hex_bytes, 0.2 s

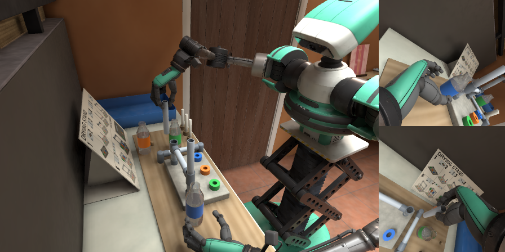R -86 367 778, 0 100 1, -94 1 -34, 15, tips 15 31 124, 24 59 126, 6 62 125, -10 42 58, -22 41 53. L 41 548 422, -35 8 93, 94 0 35, 68, tips 15 -5 124, 21 -88 125, 3 -88 125, -13 -88 122, -27 -91 109. Camera 639, 0 51 86, 100 -1 0

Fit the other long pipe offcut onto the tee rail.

9E579B74C800800800FFF8017E3806800800800800800800800800800800800800800800800800800800492800800800800800800800800800800800800800800800
